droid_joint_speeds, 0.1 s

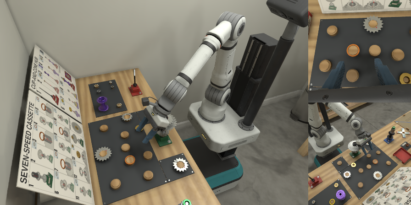R joints -26 6 115 -28 28 -138, 562 192 123, 59 5 -81, 8 -100 0, 57. Torso joints 320. Camera 721 701 762, -28 -70 -66, -94 35 3

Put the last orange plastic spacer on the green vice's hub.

[0.03, 0.46, -0.33, -0.02, -0.05, 0.08, 0.48, 0.000]
